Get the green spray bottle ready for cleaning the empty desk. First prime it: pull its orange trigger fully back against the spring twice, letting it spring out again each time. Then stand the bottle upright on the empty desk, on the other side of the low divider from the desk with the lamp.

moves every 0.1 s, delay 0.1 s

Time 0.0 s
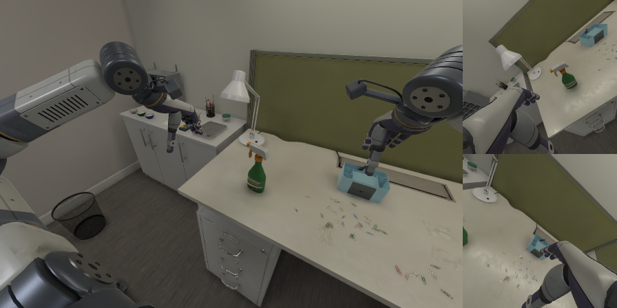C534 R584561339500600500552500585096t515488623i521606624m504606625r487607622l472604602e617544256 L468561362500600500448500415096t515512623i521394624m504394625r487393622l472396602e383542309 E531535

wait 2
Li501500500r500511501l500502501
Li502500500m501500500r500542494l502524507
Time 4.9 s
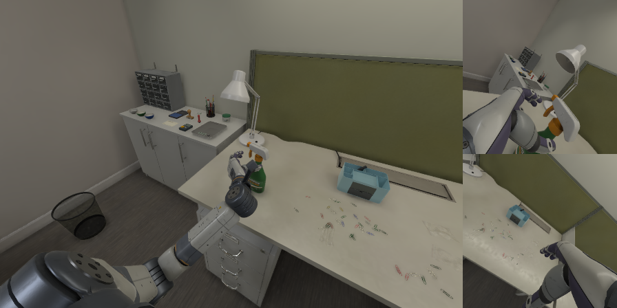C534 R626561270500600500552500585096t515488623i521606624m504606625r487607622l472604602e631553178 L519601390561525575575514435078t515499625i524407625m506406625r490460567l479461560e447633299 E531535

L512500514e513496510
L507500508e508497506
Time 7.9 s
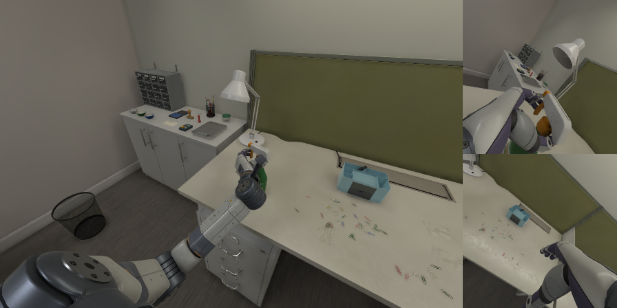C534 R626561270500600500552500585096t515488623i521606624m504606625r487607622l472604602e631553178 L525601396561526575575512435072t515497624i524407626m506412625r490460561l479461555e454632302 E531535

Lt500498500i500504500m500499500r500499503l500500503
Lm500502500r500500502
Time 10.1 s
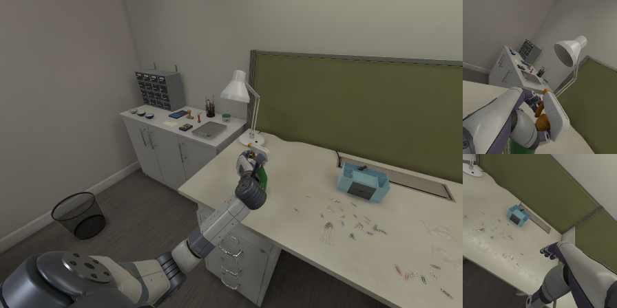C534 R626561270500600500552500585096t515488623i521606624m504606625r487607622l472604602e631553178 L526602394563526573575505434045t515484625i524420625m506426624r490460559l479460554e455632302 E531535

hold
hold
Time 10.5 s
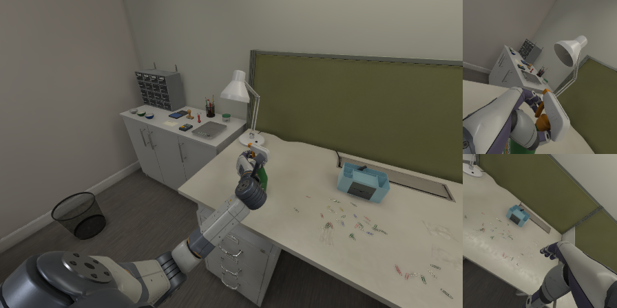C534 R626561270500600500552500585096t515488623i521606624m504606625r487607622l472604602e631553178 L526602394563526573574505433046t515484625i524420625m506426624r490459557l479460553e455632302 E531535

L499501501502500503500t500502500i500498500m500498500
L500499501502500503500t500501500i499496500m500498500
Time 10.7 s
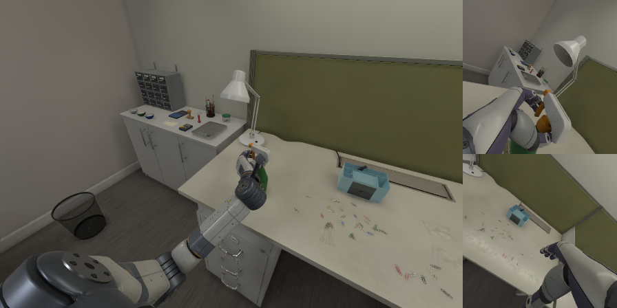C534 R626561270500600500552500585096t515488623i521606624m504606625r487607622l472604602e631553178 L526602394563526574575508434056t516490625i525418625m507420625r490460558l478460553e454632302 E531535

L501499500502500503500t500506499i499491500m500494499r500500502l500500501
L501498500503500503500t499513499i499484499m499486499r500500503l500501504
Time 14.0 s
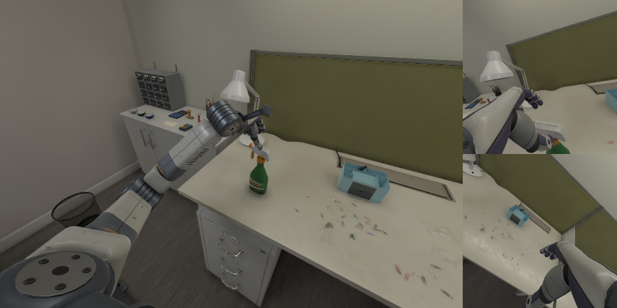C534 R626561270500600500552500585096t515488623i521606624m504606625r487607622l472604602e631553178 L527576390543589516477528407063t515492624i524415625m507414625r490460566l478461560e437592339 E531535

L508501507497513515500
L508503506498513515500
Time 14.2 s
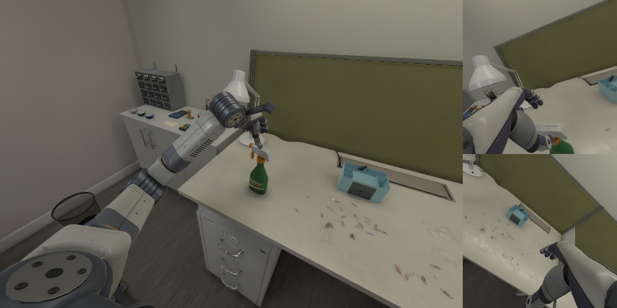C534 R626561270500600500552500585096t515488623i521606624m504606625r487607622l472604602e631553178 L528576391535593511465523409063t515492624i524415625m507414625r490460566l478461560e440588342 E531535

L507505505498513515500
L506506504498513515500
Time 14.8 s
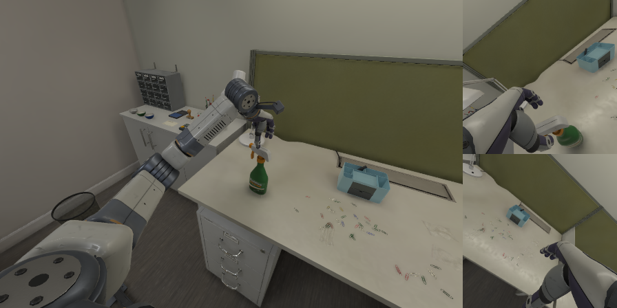C534 R626561270500600500552500585096t515488623i521606624m504606625r487607622l472604602e631553178 L530581393505600501437504422063t515492624i524415625m507414625r490460566l478461560e449579346 E531535

L500504500499505505500
hold
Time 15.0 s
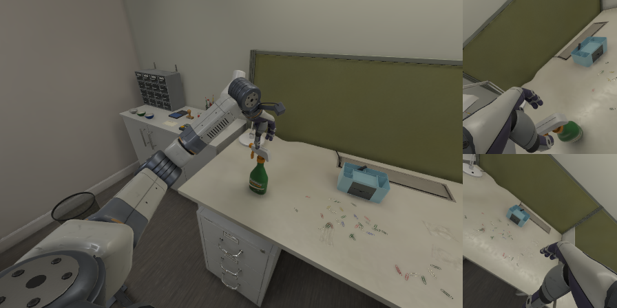C534 R626561270500600500552500585096t515488623i521606624m504606625r487607622l472604602e631553178 L530582393501600500434501425063t515492624i524415625m507414625r490460566l478461560e450578346 E531535

L500500500500500501500
hold
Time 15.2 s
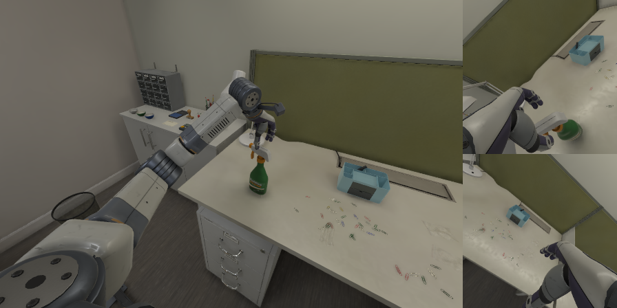C534 R626561270500600500552500585096t515488623i521606624m504606625r487607622l472604602e631553178 L530582393501600500434500425063t515492624i524415625m507414625r490460566l478461560e450578346 E531535

hold
E498500
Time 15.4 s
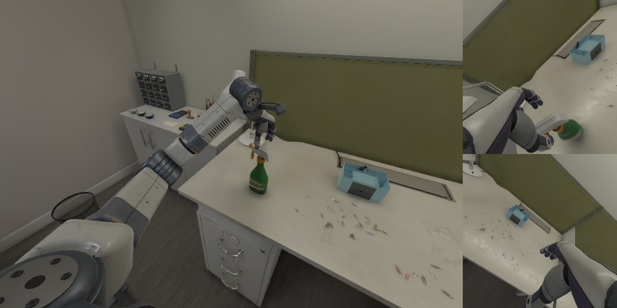C534 R626561270500600500552500585096t515488623i521606624m504606625r487607622l472604602e631553178 L530582393500600500434500425063t515492624i524415625m507414625r490460566l478461560e450578346 E531535

E482500
E453500
E418500
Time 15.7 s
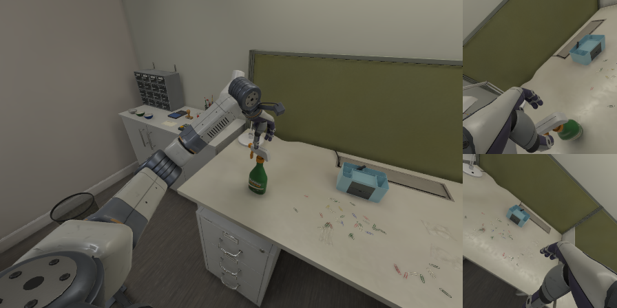C534 R625561274500600500550500587096t515488623i521606624m504606625r487607622l472604602e632553182 L525582394500600500436500423063t515492624i524415625m507414625r490460566l478461560e447578344 E530535

E387501
E369501
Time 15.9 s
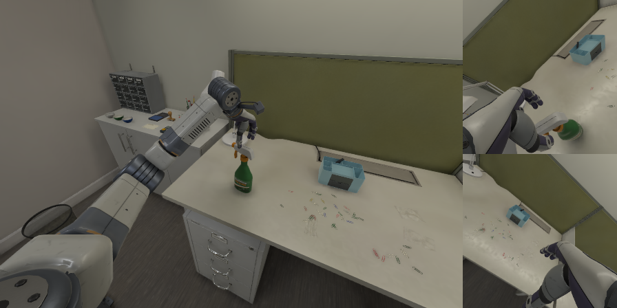C534 R619561288500600500539500592096t515488623i521606624m504606625r487607622l472604602e637553198 L506582396500600500446500416063t515492624i524415625m507414625r490460566l478461560e434578338 E523535

E368501
E383500
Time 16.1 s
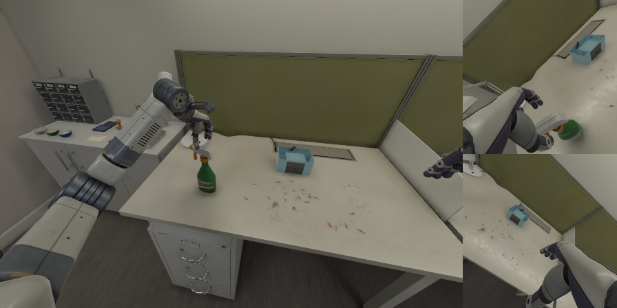C534 R593561325500600500506500600096t515488623i521606624m504606625r487607622l472604602e640553246 L450582388500600500477500403063t515492624i524415625m507414625r490460566l478461560e402578310 E503535

E413500
hold
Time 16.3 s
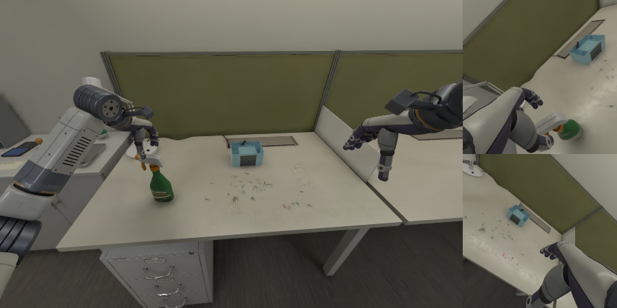C534 R567561345500600500481500598096t515488623i521606624m504606625r487607622l472604602e632553280 L412582371500600500502500400063t515492624i524415625m507414625r490460566l478461560e385578283 E489535

hold
hold
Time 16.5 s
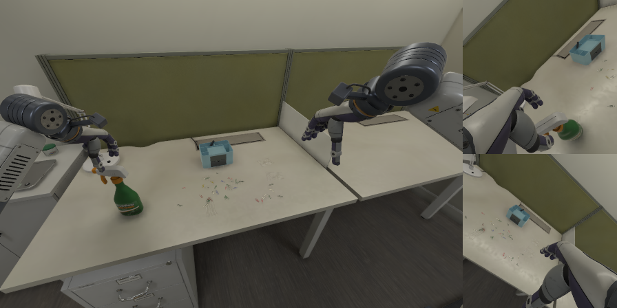C534 R555561351500600500472500596096t515488623i521606624m504606625r487607622l472604602e626553293 L399582362500600500511500401063t515492624i524415625m507414625r490460566l478461560e381578272 E484535

hold
hold
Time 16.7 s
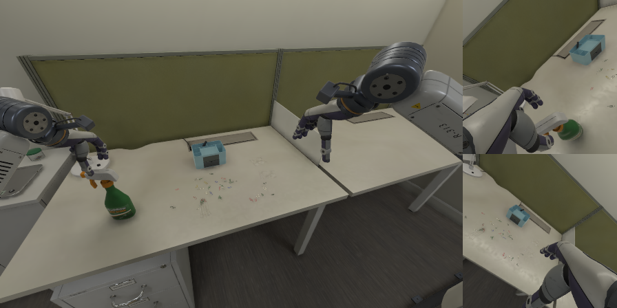C534 R552561352500600500469500595096t515488623i521606624m504606625r487607622l472604602e625553296 L396582359500600500514500401063t515492624i524415625m507414625r490460566l478461560e380578268 E482535

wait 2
L500507500500501500500t500490500i500510500m499509500
L500514500t500488500i500512500m499512500
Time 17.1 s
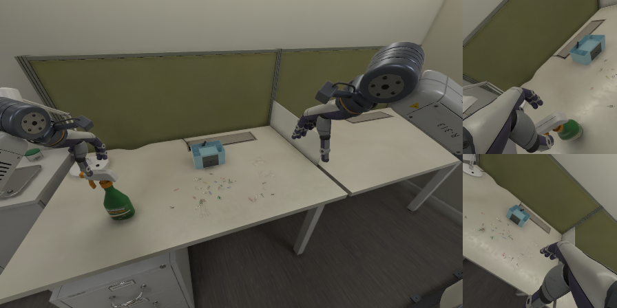C534 R552561352500600500469500595096t515488623i521606624m504606625r487607622l472604602e625553296 L396582359500600500514500401062t515492624i524415625m507414625r490460566l478461560e380578268 E482535

L500520500t500489500i500512500m500512500
L500520500t500490500i500512500m500512500
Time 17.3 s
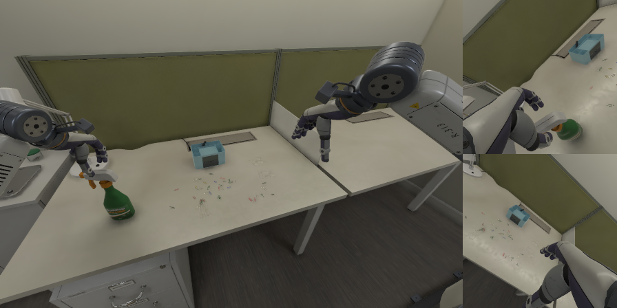C534 R552561352500600500469500595096t515488623i521606624m504606625r487607622l472604602e625553296 L396585359500600500513500401044t515483625i524425625m506424625r490460566l478461560e379580267 E482535

L500517500t500490500i500512500m500512500
L500511500t500490500i500508500m500511500
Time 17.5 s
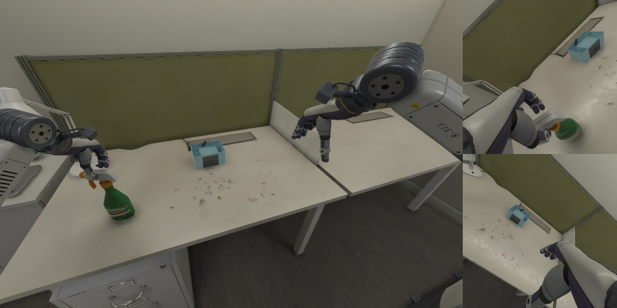C534 R552561352500600500469500595096t515488623i521606624m504606625r487607622l472604602e625553296 L396588359500600500513500401035t515479625i524430625m506429625r490460566l478461560e379582266 E482535

L500506500t500491500i500506500m500505500
Lt500500499i500502500m500500499
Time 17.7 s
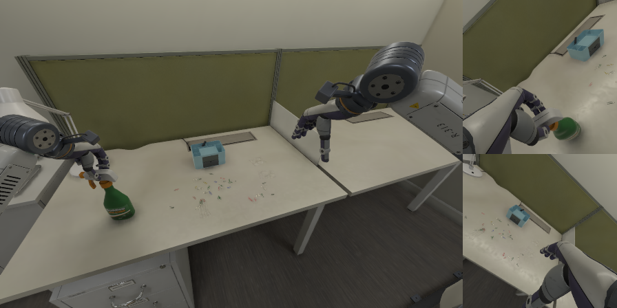C534 R552561352500600500469500595096t515488623i521606624m504606625r487607622l472604602e625553296 L396591359500600501513501401021t515473625i524436626m506437626r490460566l478461560e379583265 E482535

Lt501487496i499508498m500507497r500500498l500500498
Lt503474490i498514495m499513494r500500497l501500497
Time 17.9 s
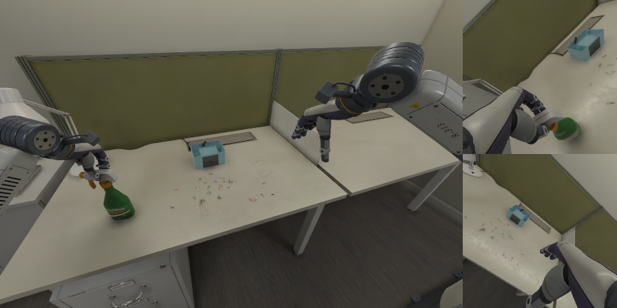C534 R552561352500600500469500595096t515488623i521606624m504606625r487607622l472604602e625553296 L396591359500600501513501401021t515473625i524437626m506436626r490460566l478461560e379583265 E482535

Lt504466486i497518493m499516493r500500497
L500501500t505465485i497518493m499516493r500500497l501499497
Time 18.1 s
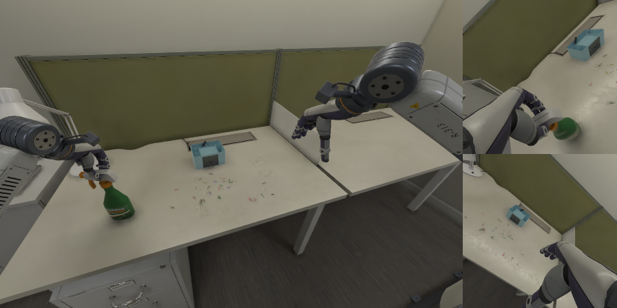C534 R552561352500600500469500595096t515488623i521606624m504606625r487607622l472604602e625553296 L396591359500600501513501401018t515471624i524438626m506438625r490460564l479461557e379583265 E482535

Lt505465484i497519492m499518492r500500497
L500498500t505466486m499517493r500500497l500500498
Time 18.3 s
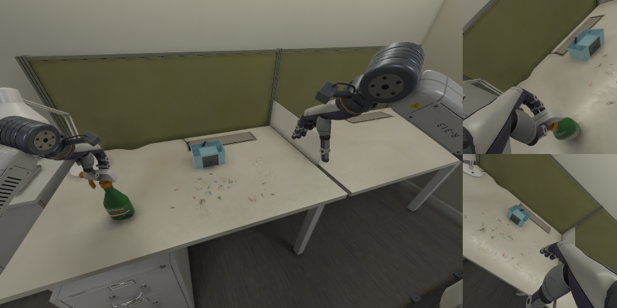C534 R552561352500600500469500595096t515488623i521606624m504606625r487607622l472604602e625553296 L396591359500600501513501401018t515471624i524438625m506438625r490460562l479460556e379583265 E482535

L501495500t504468487i497517493m500516493r500500497l500500498
L505489498t504470488i497516494m500515494l500500498
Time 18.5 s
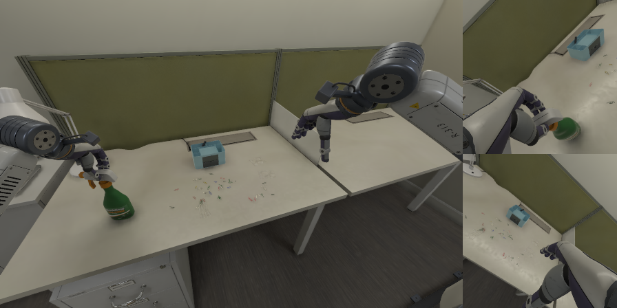C534 R552561352500600500469500595096t515488623i521606624m504606625r487607622l472604602e625553296 L396591359500600500513500401018t515471624i524439625m506438625r490460560l479460554e380583265 E482535

L512480495t504473490i497514495m500513495r500499497l500499498
L521475491t503476492i497512496m499512495l500499498
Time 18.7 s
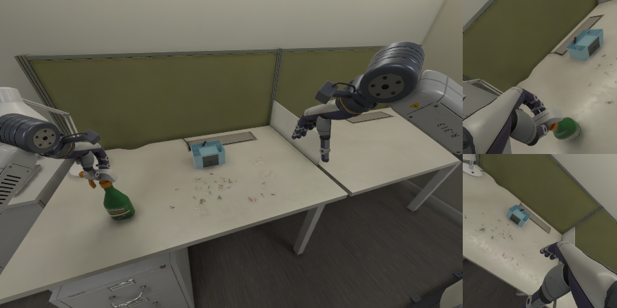C534 R552561352500600500469500595096t515488623i521606624m504606625r487607622l472604602e625553296 L398588358500600500513500401018t515471624i524438625m506438625r490460558l479460553e380582266 E482535

L531475486t503478493i498512496m499511495e501491506
L537480484t502480494i498511497m499510496r499499499l500499499
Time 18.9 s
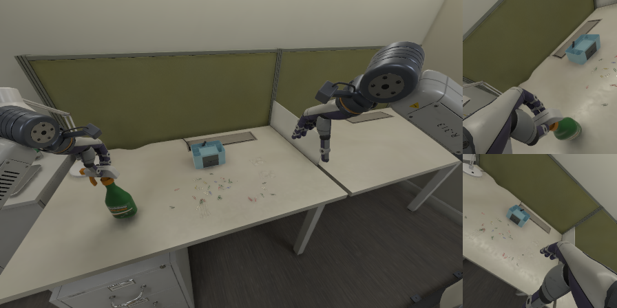C534 R552561352500600500469500595096t515488623i521606624m504606625r487607622l472604602e625553296 L402585357500600500513500401019t515472624i524438626m506438625r490459557l478459552e380581267 E482535

L540485483t502481494i498510497m500509496l500499499
L541490482t502481494m500508496r500499499
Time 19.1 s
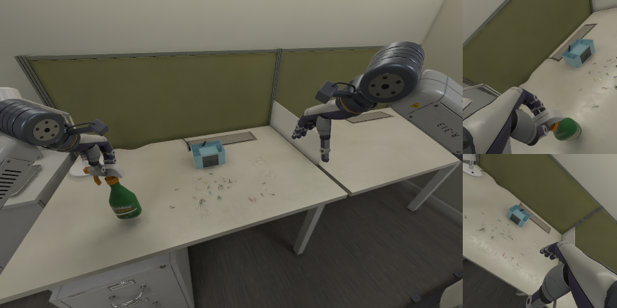C534 R552561352500600500469500595096t515488623i521606624m504606625r487607622l472604602e625553296 L412581352500600501513501401019t515472624i523438626m506438625r490458557l478458551e381580269 E482535

L540493482r500499499
L534494485t502480494i499511496m499509496r500498499
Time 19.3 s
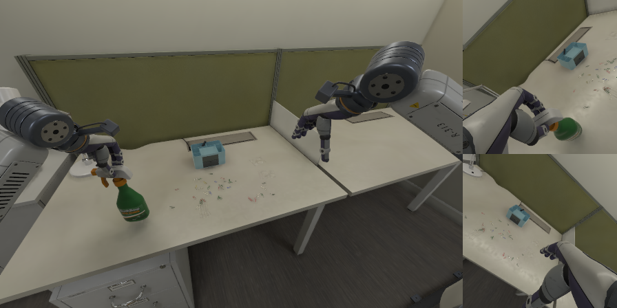C534 R552561352500600500469500595096t515488623i521606624m504606625r487607622l472604602e625553296 L418580350500600501513501401019t515472624i523438626m506438625r490458556l478458551e382580270 E482535

L523496490t503478493i499512496m499510496
L513497494t503477492i498512495m499511495
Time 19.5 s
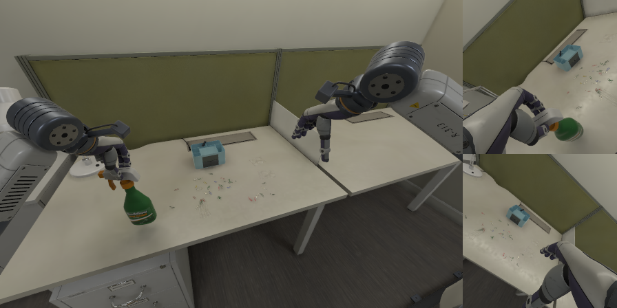C534 R552561352500600500469500595096t515488623i521606624m504606625r487607622l472604602e625553296 L425579347500600501513501401019t515472624i524438626m506438625r490457556l478458551e384580272 E482535

Lm500511495
hold
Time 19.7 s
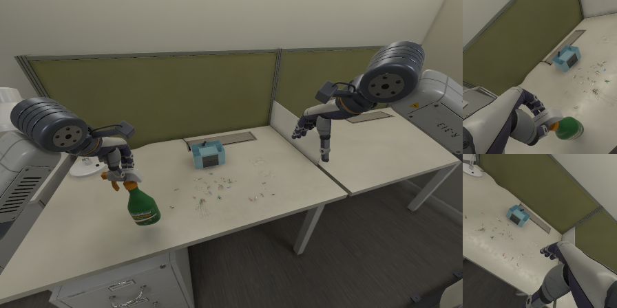C534 R552561352500600500469500595096t515488623i521606624m504606625r487607622l472604602e625553296 L426579346500600500513500401019t515472624i523438625m506438625r490457556l478458551e384580272 E482535

Lt503475491i498513495m500511495
Lt503473490i498514495m499512494
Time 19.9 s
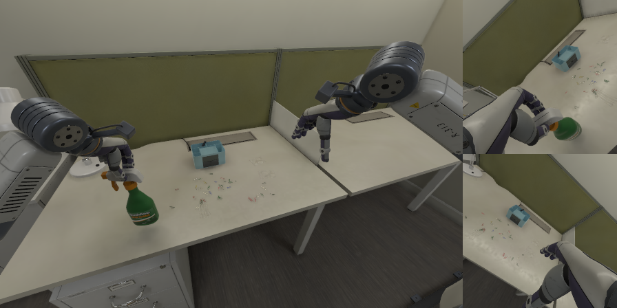C534 R552561352500600500469500595096t515488623i521606624m504606625r487607622l472604602e625553296 L426579346500600500513500401018t515472624i523438625m506438625r490457556l478458551e384580273 E482535

hold
Li498515495 B500497500
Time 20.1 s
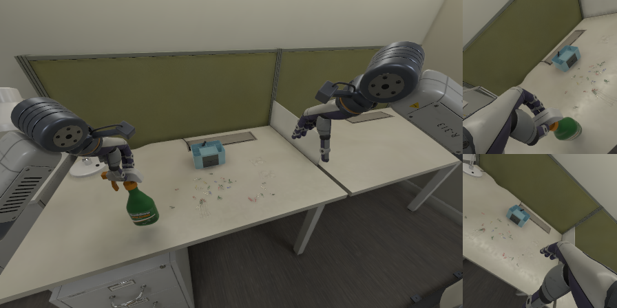C534 R552561352500600500469500595096t515488623i521606624m504606625r487607622l472604602e625553296 L426579346500600500513500401018t515471624i523438625m506438625r490457556l478458551e384580272 E482535

B500493500
B500487500
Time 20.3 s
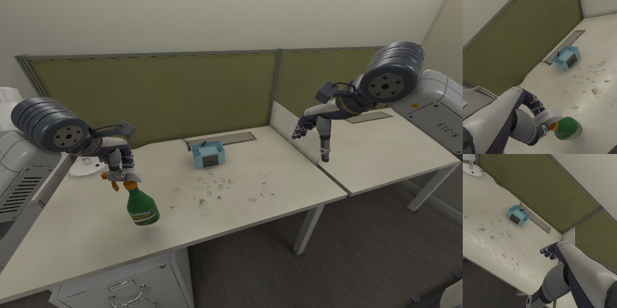C534 R552561352500600500469500595096t515488623i521606624m504606625r487607622l472604602e625553296 L426579346500600500513500401018t515471624i523438626m506438625r490457556l478458551e384580273 E482535

B500482500
Lt502475491i498514495m500511495 B500477500
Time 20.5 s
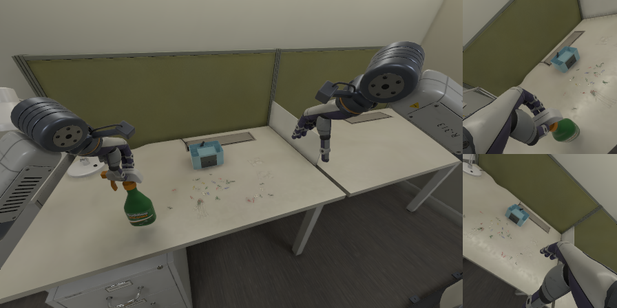C534 R552561352500600500469500595096t515488623i521606624m504606625r487607622l472604602e625553296 L426579346500600500513500401018t515471624i523438626m506438625r490457556l478458551e385580273 E482535

B500472500
B500466500
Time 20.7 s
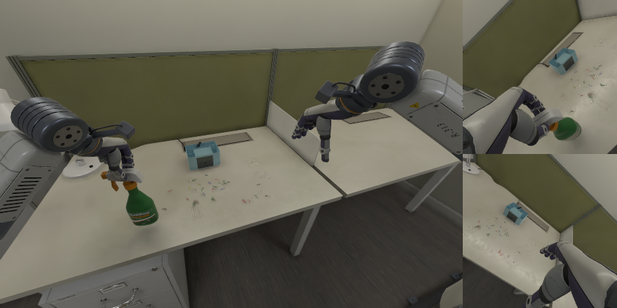C534 R552561352500600500469500595096t515488623i521606624m504606625r487607622l472604602e625553296 L426579346500600500513500401018t515472624i523438626m506438625r490457556l478458551e385580273 E482535

Lt502476492i499513495 B500461500
Lt502477492 B500457500
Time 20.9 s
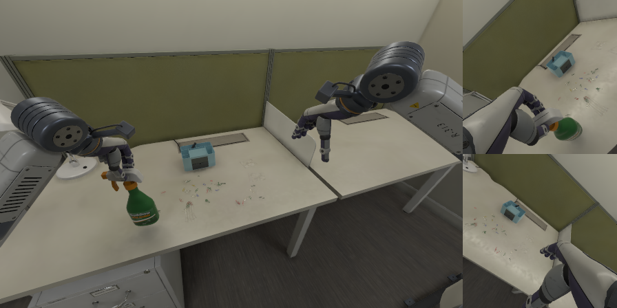C534 R552561352500600500469500595096t515488623i521606624m504606625r487607622l472604602e625553296 L426579346500600500513500401018t515472624i523438626m506438625r490457556l478458551e385580273 E482535

Lm499510495 B500453500
Li498512496 B500448500
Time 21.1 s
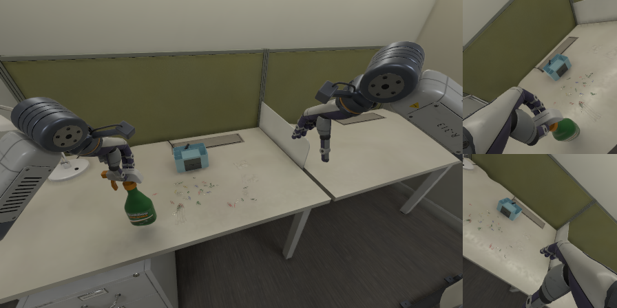C534 R552561352500600500469500595096t515488623i521606624m504606625r487607622l472604602e625553296 L426579346500600500513500401018t515472624i524438625m506438625r490457556l478458551e385580273 E482535

B500445500
B500441500
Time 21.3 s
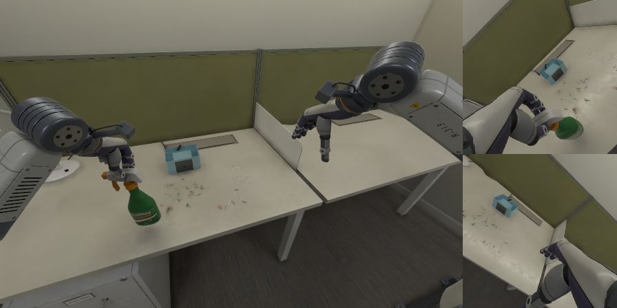C534 R552561352500600500469500595096t515488623i521606624m504606625r487607622l472604602e625553296 L426579346500600500513500401019t515472624i524438626m506438625r490457556l478458551e385580273 E482535

B500438500
B500435500
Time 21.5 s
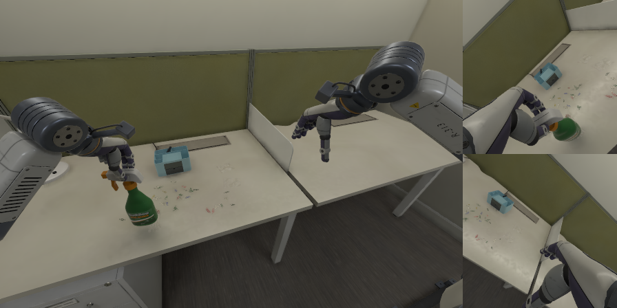C534 R552561352500600500469500595096t515488623i521606624m504606625r487607622l472604602e625553296 L426579346500600500513500401019t515472624i524438626m506438625r490457556l478458551e385580273 E482535

B501432500
B501429500
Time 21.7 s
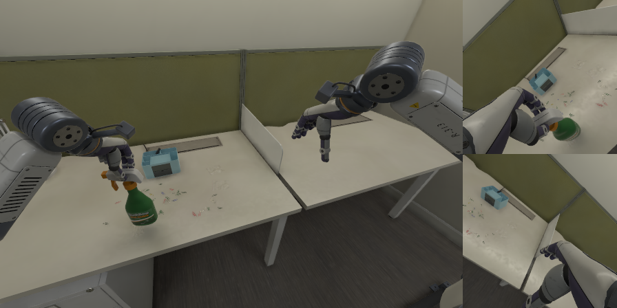C534 R552561352500600500469500595096t515488623i521606624m504606625r487607622l472604602e625553296 L426579346500600500513500401019t515472624i524438626m506438625r490457556l478458551e385580273 E482535

B500428500
B499426500
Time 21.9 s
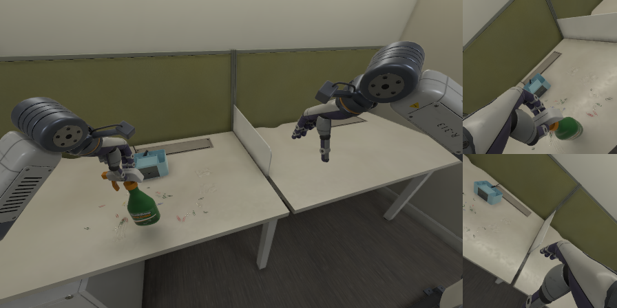C534 R552561352500600500469500595096t515488623i521606624m504606625r487607622l472604602e625553296 L426579346500600500513500401019t515472624i524438626m506438625r490457556l478458551e385580272 E482535

B500425500
B501423501
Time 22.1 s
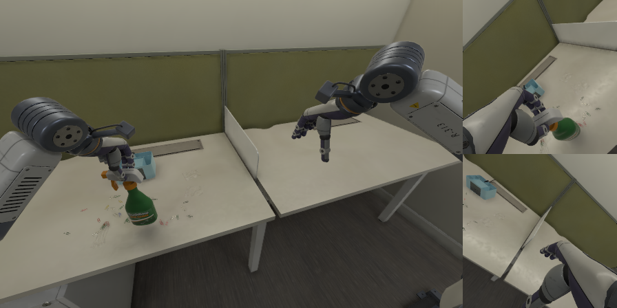C534 R552561352500600500469500595096t515488623i521606624m504606625r487607622l472604602e621553295 L426579346500600500513500401019t515472624i524438626m506438625r490457556l478458551e381580271 E482535

B500423501
B500422500
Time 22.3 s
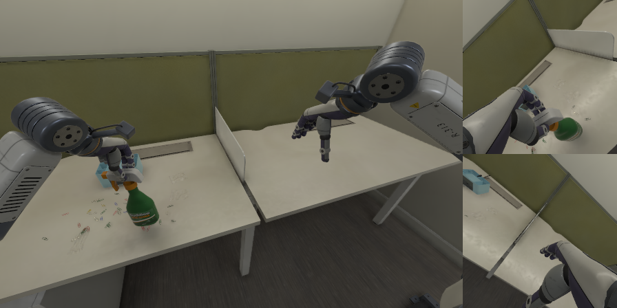C534 R552561352500600500469500595096t515488623i521606624m504606625r487607622l472604602e621553295 L426579346500600500513500401019t515472624i524438626m506438625r490457556l478458551e380580271 E482535

B500422500
B500424500
